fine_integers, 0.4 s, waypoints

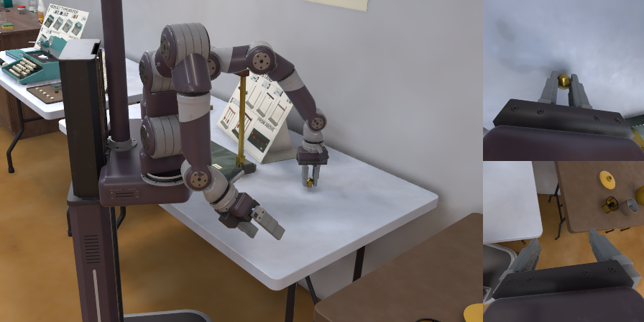R 279 -373 935, 71 -2 -71, 42 -79 44, 94. L 545 138 789, 0 0 -100, -100 7 0, 24. Base. Camera 32 -1428 1622, 16 89 -42, 99 -16 3
27936,-37326,93514,25458,8504,10431,9400,54537,13828,78942,21407,-22962,20,2422,0,0,0

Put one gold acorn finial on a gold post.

27890,-37336,93524,25468,8502,10433,9400,54433,13790,83621,21399,-22944,7,0,0,-6,-2
